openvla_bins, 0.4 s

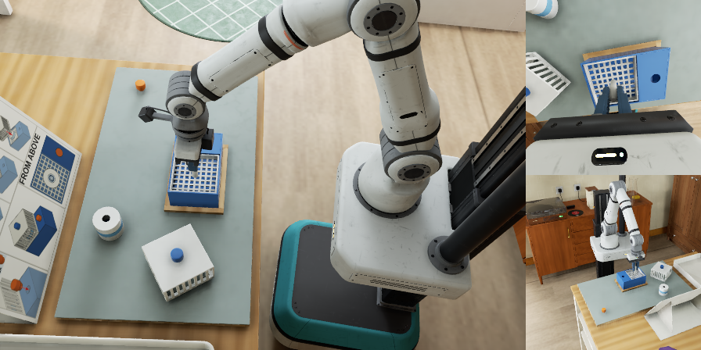R -153 -28 1043, -7 52 85, 10 -84 53, 13. Base. Camera 1816, 7 -52 -85

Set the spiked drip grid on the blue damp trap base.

127 129 132 128 128 128 57 128 128 128
